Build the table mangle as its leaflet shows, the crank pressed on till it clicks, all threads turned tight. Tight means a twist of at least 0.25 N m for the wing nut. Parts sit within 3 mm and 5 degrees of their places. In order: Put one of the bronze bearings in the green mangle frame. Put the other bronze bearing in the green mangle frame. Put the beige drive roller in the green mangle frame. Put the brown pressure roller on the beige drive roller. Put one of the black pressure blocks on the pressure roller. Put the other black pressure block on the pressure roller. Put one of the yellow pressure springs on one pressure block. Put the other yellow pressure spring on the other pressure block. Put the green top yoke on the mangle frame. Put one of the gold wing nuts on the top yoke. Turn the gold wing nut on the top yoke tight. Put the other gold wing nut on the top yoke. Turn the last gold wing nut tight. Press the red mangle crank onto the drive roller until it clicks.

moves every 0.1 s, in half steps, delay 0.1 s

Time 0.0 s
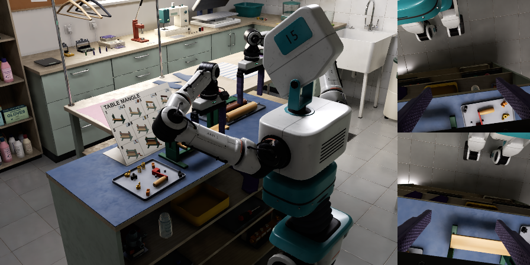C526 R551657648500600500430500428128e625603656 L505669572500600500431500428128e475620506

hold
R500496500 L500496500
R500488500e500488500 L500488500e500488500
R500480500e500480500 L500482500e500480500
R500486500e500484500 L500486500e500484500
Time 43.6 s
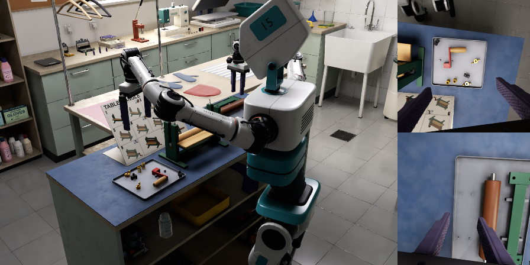C526 R551694767499600499436500577054e614638727 L435663603500600500451500413128e472621543

R561526605502502500500e480502503
R554522590502502500500
R539514567
R521508540504502500500
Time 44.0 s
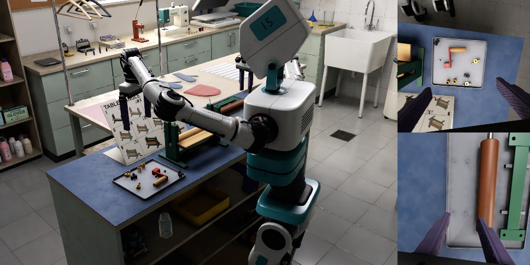C526 R564700788500600499438501578054e610638728 L435663603500600500452500413128e472621543

R507502519
hold
hold
hold
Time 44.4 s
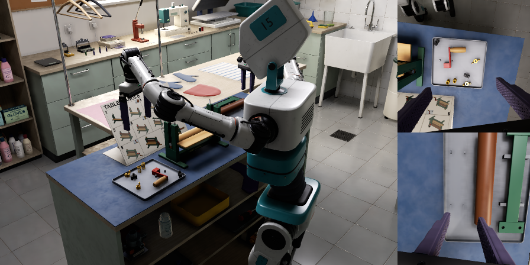C526 R566700791500600500438500579054e607639728 L435663603500600500452500413128e472621543

hold
R498500500
hold
R496500500
R498500500
hold
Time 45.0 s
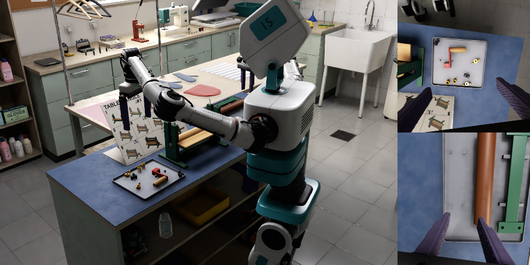C526 R566700791500600500438499579054e607639728 L435663603500600500452500413128e472621543

hold
B500500505
B500500519
R498500500 L500500498 B500500535
R494498498 L498500496 B500500543
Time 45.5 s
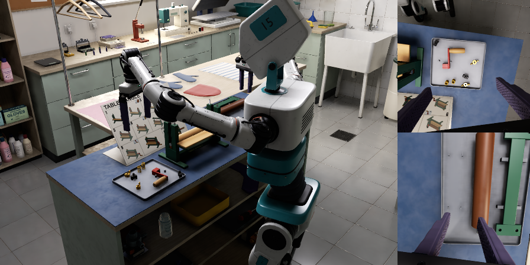C526 R561700791499600500436499577054e604639729 L435663600500600500453500411128e473620540

B500500538
L500500500 B500500521
R506502502
L502500504
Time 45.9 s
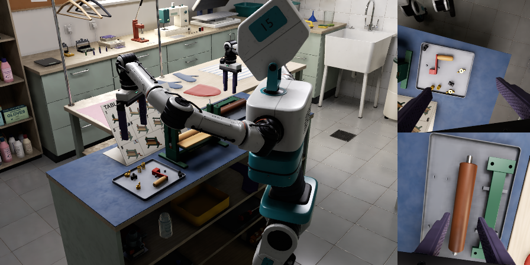C526 R540700787500600500429500570054e589639730 L434663583500600501463500407128e480621529

R502502502
hold
hold
hold
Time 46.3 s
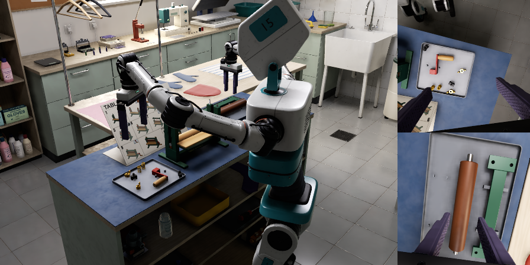C526 R541700788500600500429499570054e590639730 L435663584500600500463500407128e479621529

R504524500500500500510
R506548498
R504568498
R502576498
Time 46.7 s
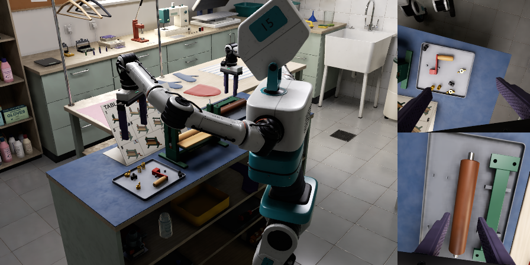C526 R542705787500600500429500570054e591641731 L435663584500600500463500407128e479621529

R502580500
R500574500
R500558500500500500500
R500540500
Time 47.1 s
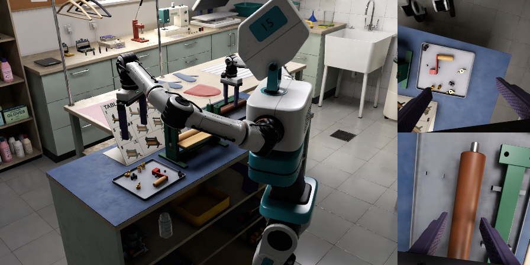C526 R542722787500600500429500570064e592646731 L435663584500600500463500407128e479621529

R498520500
hold
hold
hold
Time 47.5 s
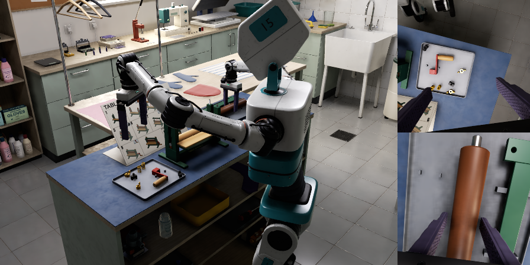C526 R542728787500600500429500570064e591648731 L435663584500600500463500407128e479621529

hold
hold
R502500502
hold
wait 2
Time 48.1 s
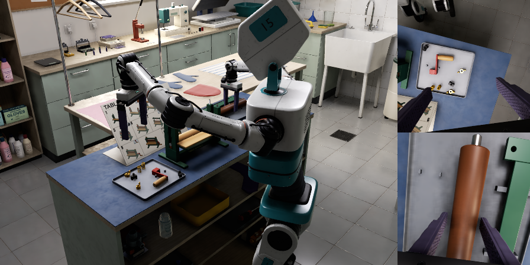C526 R542728788500600500429500570064e591648731 L435663584500600500463500407128e479621529

R500500500500500500460
R500500500500500500460
R500500500500500500460
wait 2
R500500500500500500460
R500500500498500500490
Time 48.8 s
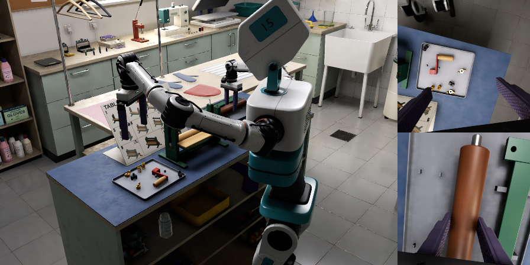C526 R542728788500600500429499570049e591648731 L435663584500600500463500407128e479621529

R500500500498500500490
R500500500500500500490
hold
hold
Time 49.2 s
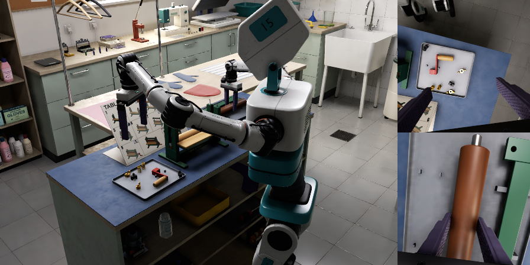C526 R542728788500600500429500570049e591648731 L435663584500600500463500407128e479621529

hold
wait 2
R497470492
R491440479
R476422448
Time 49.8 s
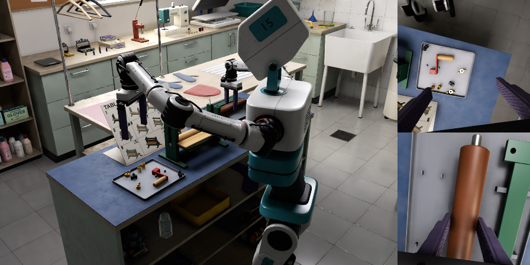C526 R542724787500600500429500570049e592648731 L434663585500600500463500407128e479621529

R464420419
R455424404e526476496
R455430398e512474497
R455432396
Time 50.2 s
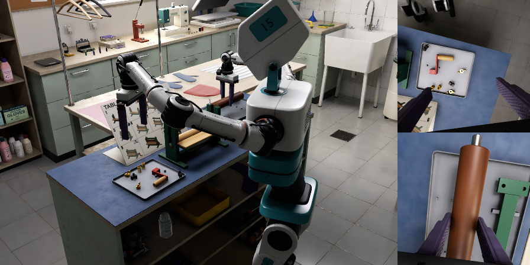C526 R534709770500600501429499570049e598643731 L435663585500600500463500407128e479621529

R455432398
R453432398
R453432396
R453430396
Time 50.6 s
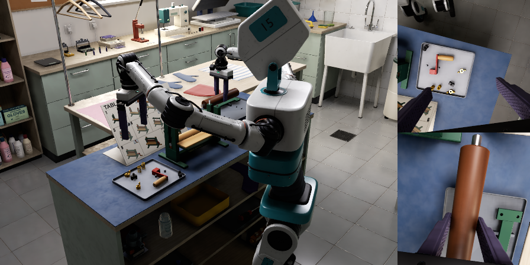C526 R524696748500600501429500571049e598638730 L435663585500600500463500407128e479621529

R455430398e463458489
R455430398
R455432398
R453432396
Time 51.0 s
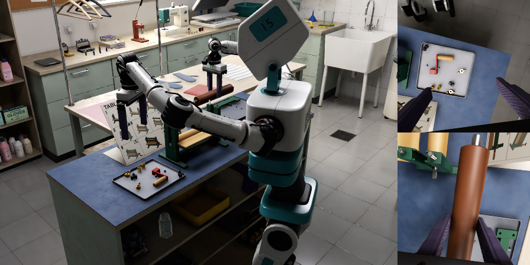C526 R515682726500600501429500571049e590630728 L435663585500600500463500407128e479621529

R453434396
R454446394e440452468
R452460392e438454463
R450474388e433462459
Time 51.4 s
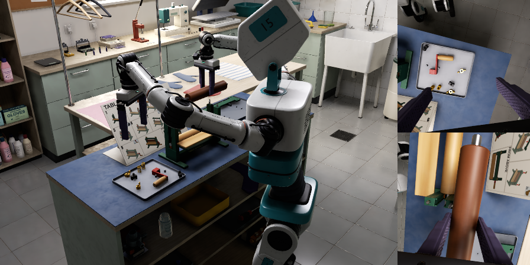C526 R504670704500600501429500570049e577621723 L435663585500600500463500407128e479621529

R448486386498500500500e431468455
R450496386e431474451
R452500392e434480449
R464504417500500502500e449488458
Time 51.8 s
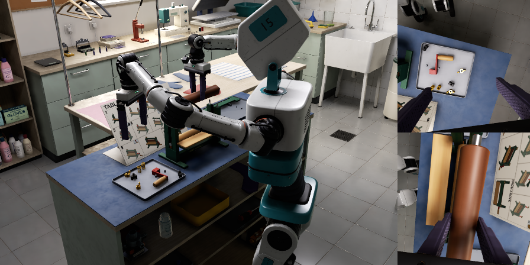C526 R493669679501600500429501571049e562613713 L434663584500600500463500407128e479620529

R474504444e466492469
R488500473
R497496492
hold
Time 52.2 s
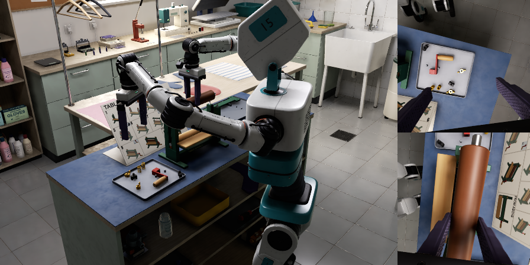C526 R488670669500600500429500571049e553612706 L434663584500600500463500407128e479621529

hold
R502504500
R502514500
R502522502
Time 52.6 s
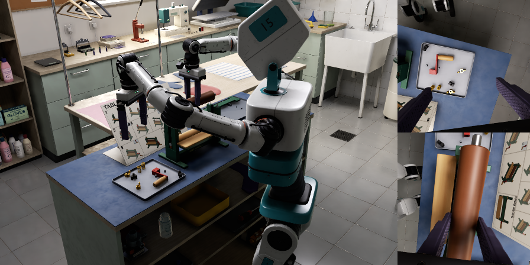C526 R489671669500600500429500571049e553612706 L435663584500600500463500407128e479621529

R502524502500500498500
R504522502504500494500
R504518500509500493500
R500514498
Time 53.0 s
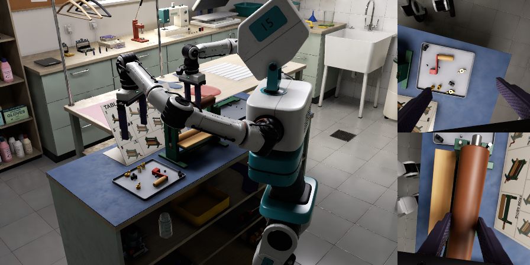C526 R489677669503600502429500571049e552614707 L435663585500600500463500407128e479621529

R496512496
R498512498496500504500
R500518498494500506500
R500534500494500506500
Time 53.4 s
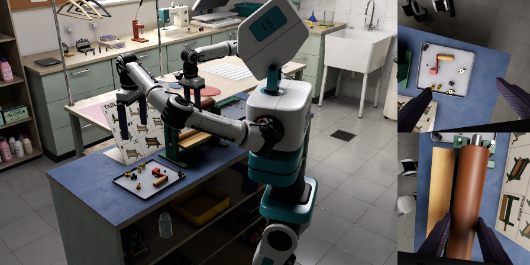C526 R488681669502600502429500571049e551615706 L434663584500600500463500407128e479621529

R502548500
R502552502e499516510
R500546502e496514504
R500534500e498512504
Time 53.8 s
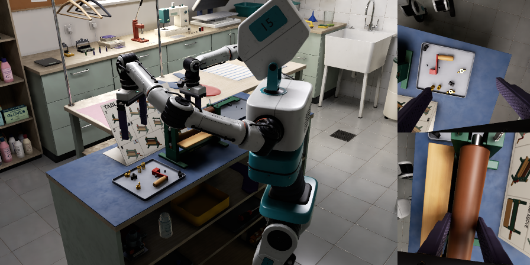C526 R489692669501600500429500570049e552620710 L435663585500600500463500407128e479620529

R500524500e498510504
R500514500e500504502
R500506500e500502502
Re500500500
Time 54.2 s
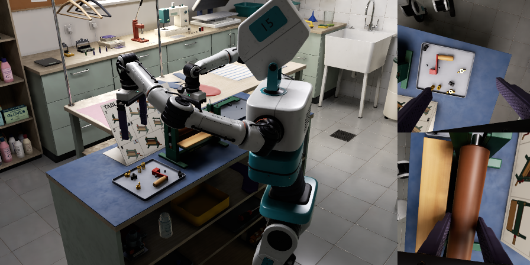C526 R489698669501600500429500570049e551622710 L435663584500600500463500407128e479621529

hold
hold
hold
R500502500500500502510
R500502500500500502509
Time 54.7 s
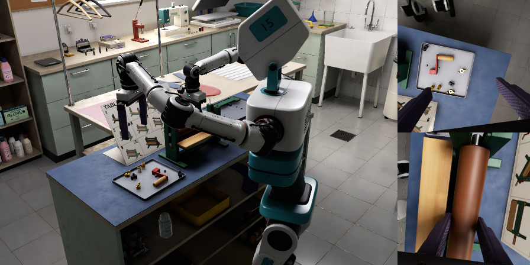C526 R489698669501600500429500570049e551622710 L435663584500600500463500407128e479621529

hold
hold
hold
hold
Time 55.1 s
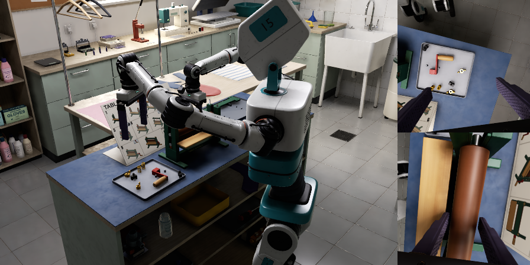C526 R489698669500600500429500570059e551622711 L435663584500600500463500407128e479621529

R500480500
R500446498500500498500
R497426482500490498500
R489428453500474500500
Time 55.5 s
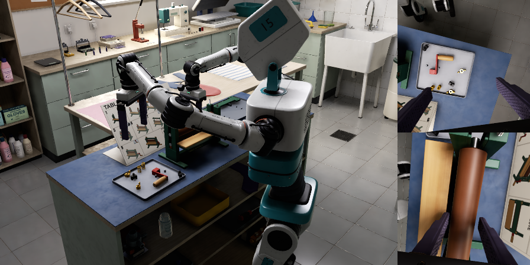C526 R489693669500600500429500570058e551620710 L435663585500600500463500407128e479621529

R482440422500458500500e464470447
R475448398500444500500
R472460386502438500500
R471474382500436500500
